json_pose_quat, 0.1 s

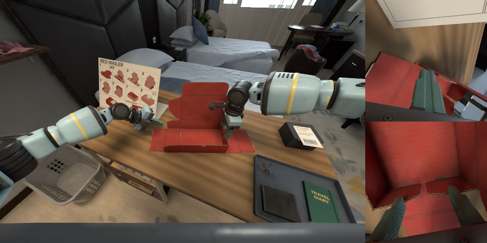R 551 -202 79, 2 0 -100, 100 1 2, 64. L 615 118 54, 28 -70 -65, 31 -58 76, 0. Base. Head 0 47. Camera 183 1 530, 68 0 -73, 0 -100 0
{"right": {"position": [0.551, -0.202, 0.079], "rotation": [0.007, 0.705, 0.709, 0.005], "gripper": 0.064}, "left": {"position": [0.615, 0.118, 0.054], "rotation": [0.412, 0.885, 0.205, 0.065], "gripper": 0.000}, "base": [0.000, 0.000, 0.000], "head": [0.000, 0.819]}

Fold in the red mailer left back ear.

{"right": {"position": [0.552, -0.204, 0.065], "rotation": [-0.001, 0.705, 0.709, -0.004], "gripper": 0.065}, "left": {"position": [0.642, 0.110, 0.050], "rotation": [0.439, 0.866, 0.230, 0.070]}}
